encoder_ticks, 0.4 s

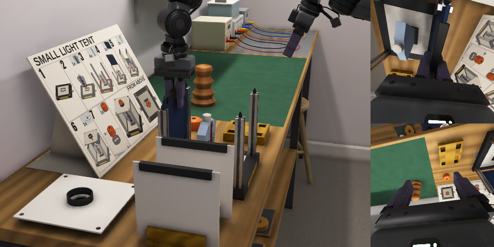R joints -18 14 -14 136 27 -94 -7, 366 -233 268, 37 1 -93, 0 100 1, 94. L joints 85 6 -128 46 -57 21 49, 616 149 196, 0 0 -100, 100 0 0, 16. Torso joints 726. Base. Camera 233 1291 606, 28 -89 -36, -96 -30 -1
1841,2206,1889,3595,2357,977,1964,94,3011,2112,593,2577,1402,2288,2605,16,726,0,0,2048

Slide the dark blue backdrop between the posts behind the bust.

1841,2205,1890,3595,2357,978,1963,94,2969,2086,577,2514,1424,2298,2591,1,726,0,0,2048
